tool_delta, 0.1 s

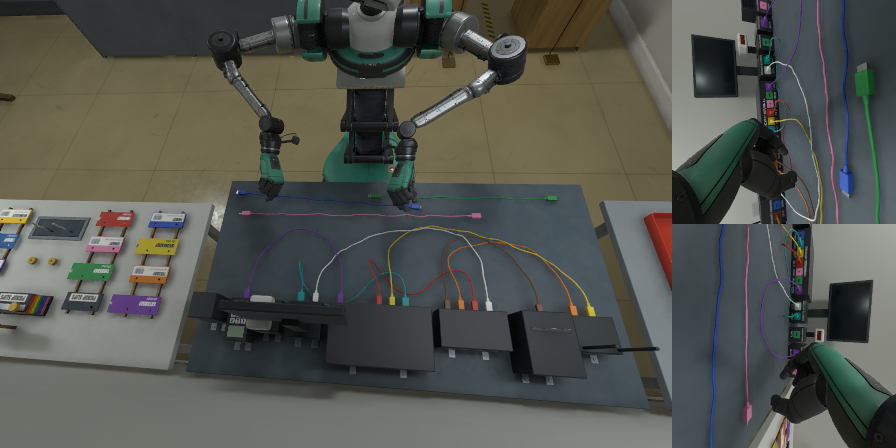R -309 846 507, -59 71 -38, 53 -2 -85, 14, tips 15 26 124, 16 67 125, 6 43 74, -10 40 66, -22 39 60. L 161 849 449, 49 71 -50, 71 1 70, 14, tips 15 -26 124, 15 -68 125, 6 -43 74, -10 -40 66, -21 -39 60. Base. Camera 939, -8 91 41, 100 8 0

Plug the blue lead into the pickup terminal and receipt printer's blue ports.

R494474513514500513500t500500500i500500500m500500500r500500500l500500500 L504510504488500487500t500499500i499501500m500500500r500500500l500500500 B500500500
